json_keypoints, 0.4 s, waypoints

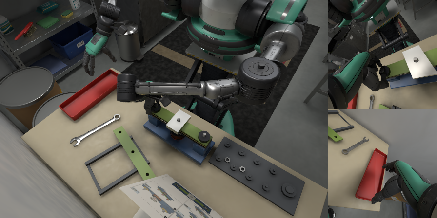R 404 -341 956, 0 2 -100, 98 -19 -1, 96, tips 15 -12 123, 21 106 124, 4 106 125, -13 107 122, -28 104 102. L 443 -28 955, 0 1 -100, 98 22 0, 14, tips 17 -26 106, 17 -67 108, 7 -44 74, -10 -40 66, -22 -40 59. Base. Camera 772 282 1542, -46 -38 -80, -60 80 -3
{"right": {"points": [404.4, -343.1, 1075.5, 347.1, -330.2, 955.8, 461.0, -352.1, 955.2], "thumb": [15.0, -12.0, 123.1], "index": [21.1, 105.6, 124.2], "middle": [4.0, 106.3, 125.3], "ring": [-12.5, 106.7, 121.6], "little": [-28.1, 104.4, 102.2]}, "left": {"points": [443.1, -28.7, 1074.6, 459.7, -23.8, 954.7, 426.6, -31.3, 954.6], "thumb": [17.2, -26.5, 106.0], "index": [17.2, -66.9, 107.8], "middle": [6.5, -43.7, 74.4], "ring": [-9.6, -40.0, 66.3], "little": [-21.5, -39.6, 59.0]}, "base": [0.0, 0.0, 0.000]}

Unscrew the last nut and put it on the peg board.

{"right": {"points": [404.2, -342.6, 1075.7, 346.9, -329.8, 956.0, 460.9, -351.7, 955.4]}, "left": {"points": [443.3, -27.2, 1074.7, 456.1, -23.2, 954.7, 430.2, -29.5, 954.7], "thumb": [17.2, -30.7, 106.0], "index": [17.5, -59.2, 107.9], "middle": [6.5, -43.8, 73.7], "ring": [-9.7, -40.2, 65.6], "little": [-21.4, -39.6, 58.8]}, "base": [0.1, 0.0, 0.000]}
